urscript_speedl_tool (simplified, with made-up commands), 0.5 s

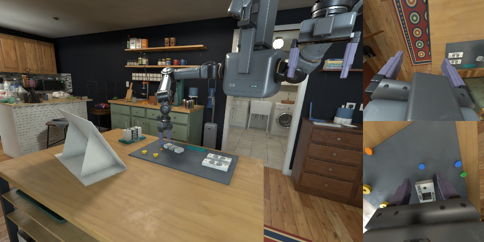R -94 379 1053, 0 100 0, 65 0 76, 62. L 336 -38 432, 0 100 0, -73 0 69, 94. Base. Camera 432, 1 23 97, 100 -5 0

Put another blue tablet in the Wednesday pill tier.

right: speedl(in_tool([0.044, 0.001, 0.019, 0.00, 0.00, 0.00]), a=5)
right: rq_move(88)
left: speedl(in_tool([0.000, 0.000, 0.000, 0.00, 0.00, 0.00]), a=5)
left: rq_move(0)
set_base([0.000, 0.000, 0.000])
